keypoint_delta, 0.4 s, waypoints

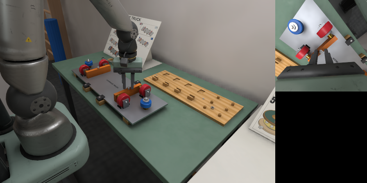R -36 371 610, 0 100 0, -100 0 0, 22. Base. Camera 423, 1 55 84, 100 -1 0

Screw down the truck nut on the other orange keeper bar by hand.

R500500500485500532514500468 B500499500
